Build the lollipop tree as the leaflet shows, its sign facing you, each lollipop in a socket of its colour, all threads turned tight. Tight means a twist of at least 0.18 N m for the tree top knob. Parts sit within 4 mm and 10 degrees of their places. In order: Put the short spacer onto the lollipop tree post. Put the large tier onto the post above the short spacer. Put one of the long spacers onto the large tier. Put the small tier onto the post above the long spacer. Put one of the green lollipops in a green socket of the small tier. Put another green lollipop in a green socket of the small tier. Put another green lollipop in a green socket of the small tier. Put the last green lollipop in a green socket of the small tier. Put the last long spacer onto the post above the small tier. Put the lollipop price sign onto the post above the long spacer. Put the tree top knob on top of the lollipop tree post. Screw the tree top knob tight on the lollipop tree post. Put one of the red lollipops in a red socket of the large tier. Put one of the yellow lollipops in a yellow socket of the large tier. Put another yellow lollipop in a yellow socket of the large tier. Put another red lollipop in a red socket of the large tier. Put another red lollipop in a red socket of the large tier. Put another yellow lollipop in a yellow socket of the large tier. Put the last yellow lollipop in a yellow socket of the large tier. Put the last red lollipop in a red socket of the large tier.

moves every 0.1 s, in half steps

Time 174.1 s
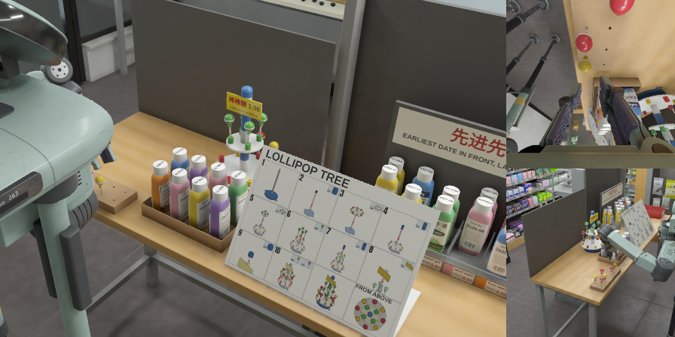C534 R408704559542587473555500584031e328679510

R486534502500500500500
R496520501
R500506500
hold
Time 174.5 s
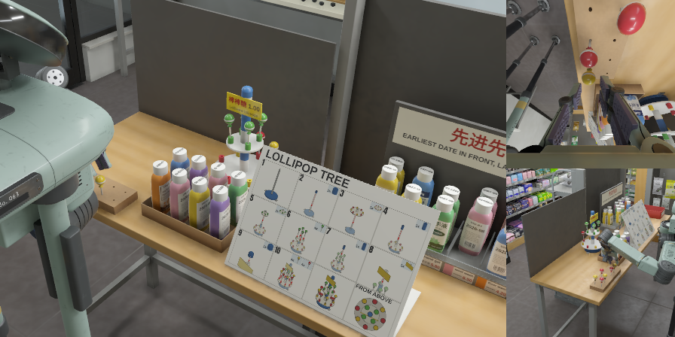C534 R406709559542587473555500584031e327682508

hold
R502512495503500501500
R504526490505500502500
R505532491503500503500
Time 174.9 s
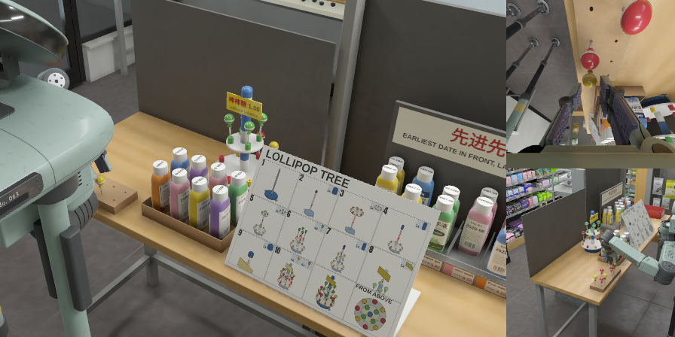C534 R407712558541587474555499583031e327683507

R503530497
R500520500
R500510500502500499487
hold
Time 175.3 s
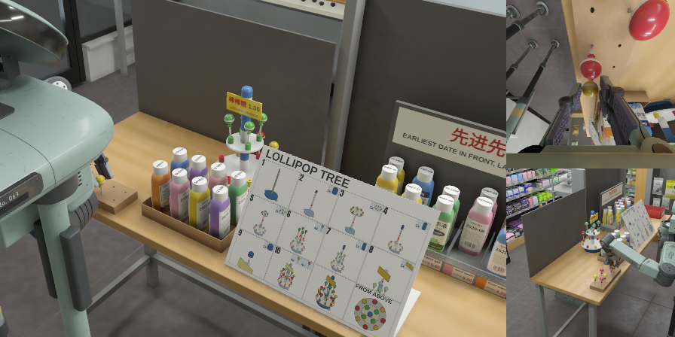C534 R407716558540588475555499583030e326685506

R500500500
R500498500
hold
R500500500500500500492
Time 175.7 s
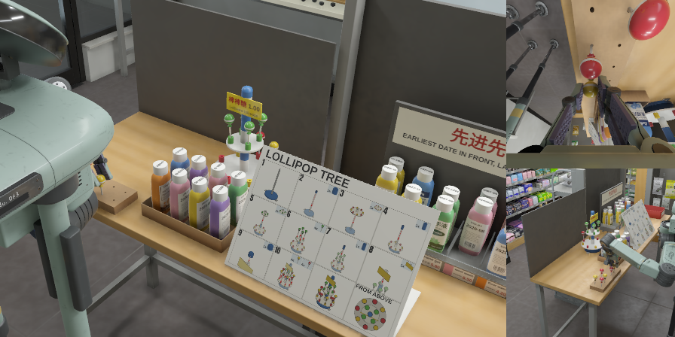C534 R407716558541588475555498583023e326685506

R500500500
R500496500
R500478500
R500458500
